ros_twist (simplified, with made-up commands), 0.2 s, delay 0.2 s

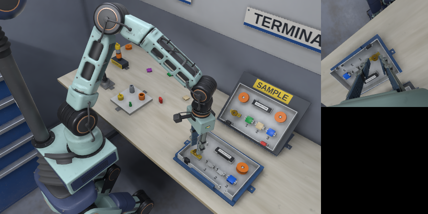R 321 -317 87, 0 0 -100, 34 94 0, 34. Base. Camera -221 -679 905, 50 52 -69, 71 -70 -1

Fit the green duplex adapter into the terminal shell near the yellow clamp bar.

twist: {linear: {x: 0.000, y: 0.000, z: 0.013}, angular: {x: 0.00, y: 0.00, z: 0.00}}
gripper: {position: 0.034}
cmd_vel: {linear: {x: 0.000, y: 0.000}, angular: {z: 0.00}}
